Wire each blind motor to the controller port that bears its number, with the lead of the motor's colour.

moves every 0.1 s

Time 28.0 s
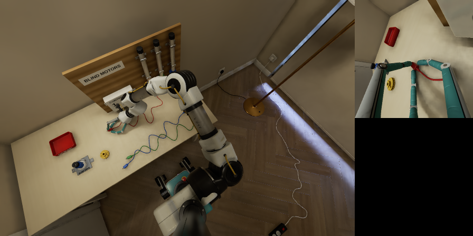C568 R388725321423557472554582520019t500488699i516508699m483508699e503615332

Rt500505500i496499501m503499501
Rt500505500i496499501m504500501
Rt500500499i495498500m505499500
Rt500499500i494498500m501501500
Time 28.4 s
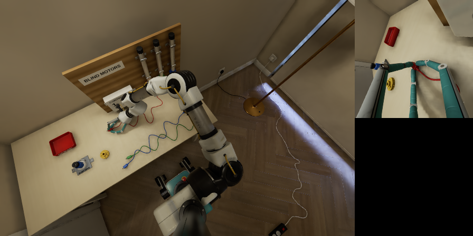C568 R388725321423557472554582520012t500490700i512506700m486506700e503616332

Rt500504499i496499499m504499499
Rt500510497i492497496m509497496
Rt500514495i487494494m515494494
Rt500514495i485492494m516492494
R501499499t500512496i485492494
R503493500
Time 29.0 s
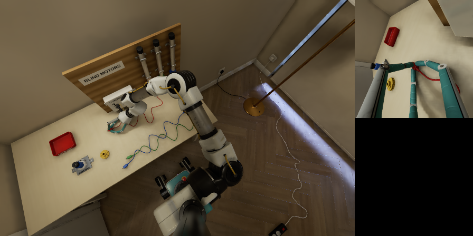C568 R388725321423557472554582520009t500493699i510505699m487505699e503616332

R506484501500501500500
R513469504500508500500
R520459506500516501500
R525460507501524501500
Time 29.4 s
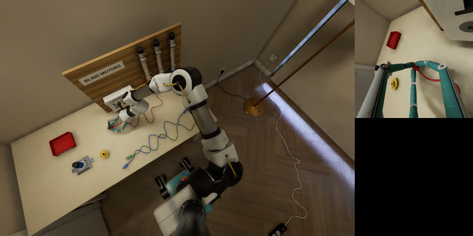C568 R392717322421557478555582516008t500494699i510505699m487506699e510609332

R527470506500529501500e577529541
R527479507500531500500e575563547
R527483510500532500500e559568538
R526484512501533501500e533553522
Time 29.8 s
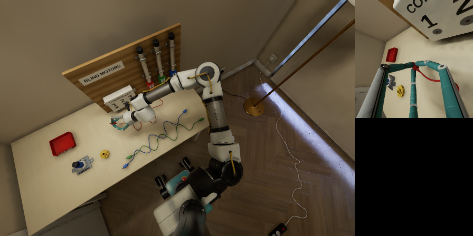C568 R400709327418557506557582496008t500494699i510505699m487506699e534623345

R523484511502533502500e510532510
R521487510502534502500e494519505
R520491510501534501500i485492494m516492494e480511500
R521494510501534501500e472506497
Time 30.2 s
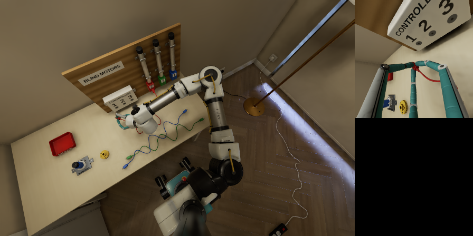C568 R409704333425555538549584476008t500494699i510505699m487506699e534631347

R521498510501533501500e466504494
R520500511501533501500
R519502511501533501500
R515504515501530501500
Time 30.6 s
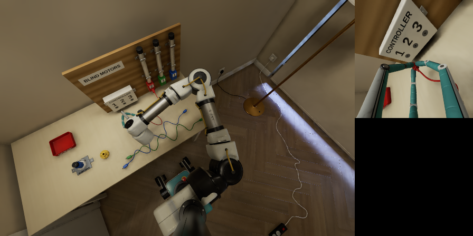C568 R417704339444554563535584459008t500494699i510506699m487506699e522633346

R509506519501526501500
R501508521501517500500
R495508519
R494505513
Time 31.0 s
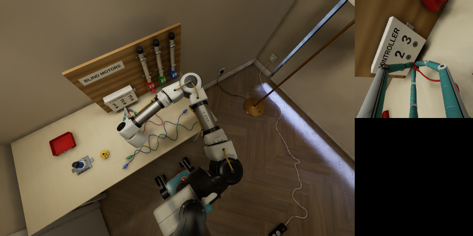C568 R420706346460553575525585453008t500494699i510506699m487506699e515637344

R496502506501501500500
R498500501
hold
hold
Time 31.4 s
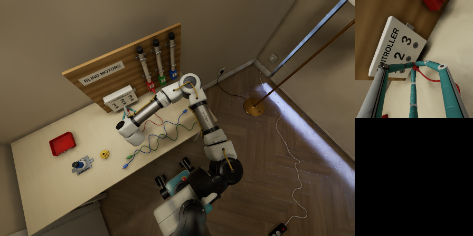C568 R419707349461552576524585453008t500494699i510506699m487506699e514638344

R498499503500499500500t500511496i482490492m520491492e502498500
R496500507501498500500t500516494i477487489m525488489
R495500510501498501500i476487488m526487488
R495501510501498501500
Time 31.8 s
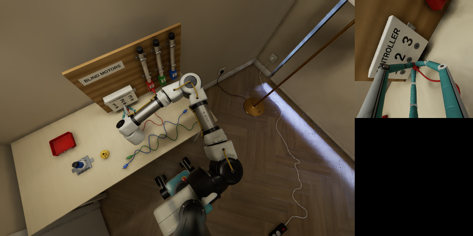C568 R418707351460552576524586454007t500495699i510505699m488506699e515637344

R495500509501498501500i475487488
R495499508
R495498507
R495498506
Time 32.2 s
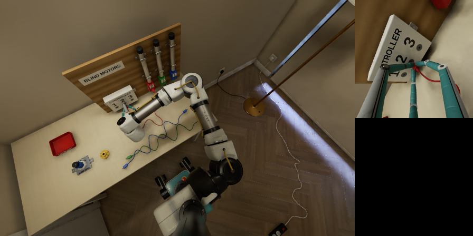C568 R416707354458551575524586455007t500495699i510505699m487506699e516638345

R496498506
R496498506
R496498508
R495499508
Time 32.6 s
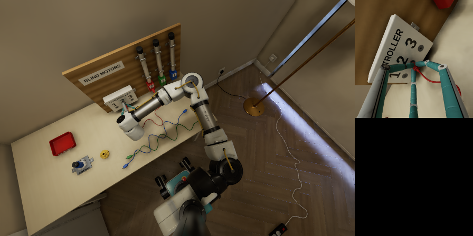C568 R415707356458551575525586455007t500496698i509506699m488506699e516638345

R496499507
hold
hold
R498500503t500506498i487492495m513493495
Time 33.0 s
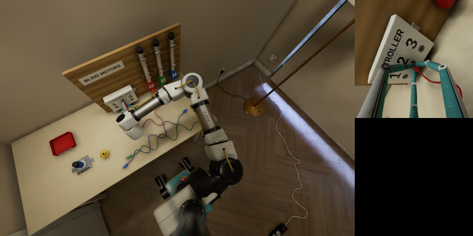C568 R415707356458551575525586455007t500497698i510506699m488507699e516638346

R499500500t500499500i500500501m500500501
R500500499i501501500m499500500
R500500497t500498500i501501500m499500500
R502501493498499499500t500497500i501501499m499501499
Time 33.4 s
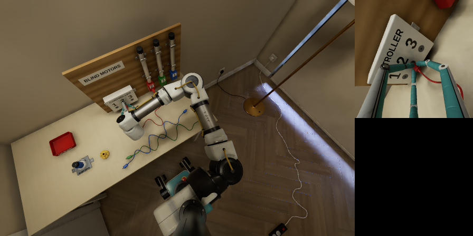C568 R415707356458551575524586455010t500496698i512507700m485508699e517638345

R504502489496498497500t500496500i502501499m499501499
R505504489495497497500t500487501i508504500m493504500e507498502
R505506490496497497500t500483501i510505500m492505500
R503505493497498498500i507503501m494503501
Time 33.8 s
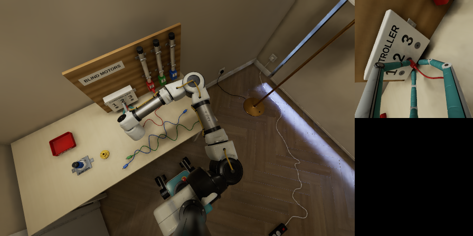C568 R417709352458556571529583452033t500479699i520512699m478512699e518638345

Rt500494500i502501500m499501500
Rt500499500m502499500
Rt500500501m502499500
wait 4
R500499499
hold
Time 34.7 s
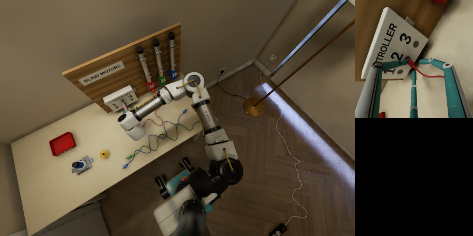C568 R417710352458557570530582451035t500476700i521512699m480512699e519638345

hold
Ri496497502m504497502
hold
Ri495497501m505497501
Ri492496500m508496500
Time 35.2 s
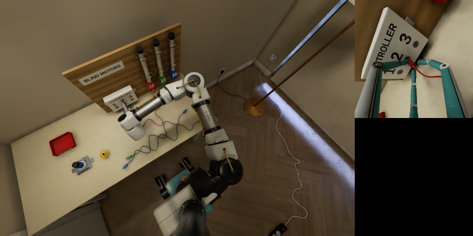C568 R417710352458557570530582451028t500476700i516509701m484509701e519638345

Ri492496499m508496499
Ri492496499m508496499
Ri494497499m506497499
Ri494496499m508495498
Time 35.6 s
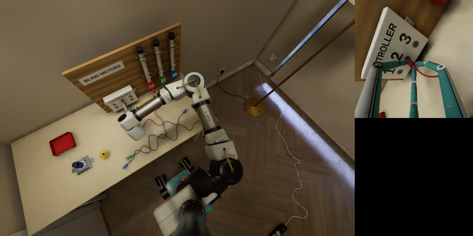C568 R417710352458557570530582451017t500476700i509505701m491506701e519638345

Ri491495498m509494497
R499499500i490494496m509493496
Ri491493496m508493496
Rm507493496
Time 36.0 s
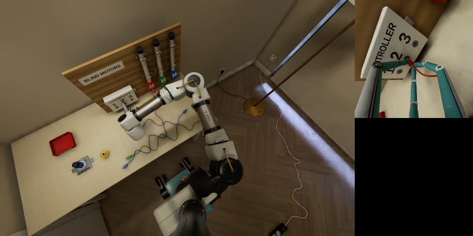C568 R417710351458558570530582451010t500476700i504503699m495502699e519638345

Ri494495497
Rt500503500i500500501m499501501
R499498501t500503499i498499499m502500500
R499497501t500507498i492495497m507497497
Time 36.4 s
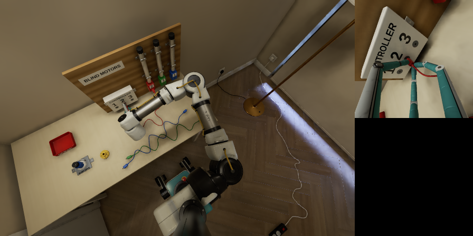C568 R417710352458558570530582451010t500478699i504504700m495503699e519638345

Rt500509497i487490493m513491494
R500496501t500509497i486489493m514491493
R499496503t500508498i485490493m514491494
R498496505t500509497i487491494m513492494
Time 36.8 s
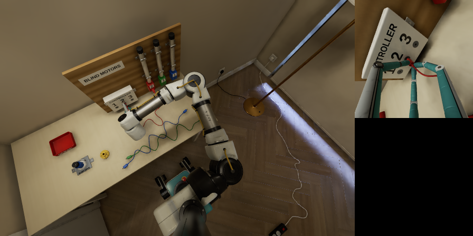C568 R417710352458558570530582451007t500480698i504503699m496503699e519638346

R496495507t500509498
R495495509
R494494511
R494494513
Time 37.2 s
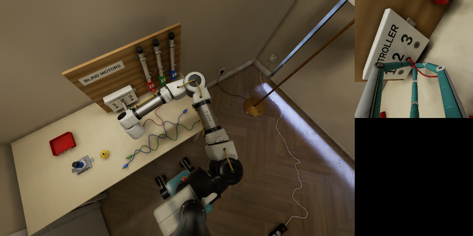C568 R416709353458558569530581450008t500484698i503507699m496506699e519638346

R493494514
R493494515
R494495513i486486494
hold
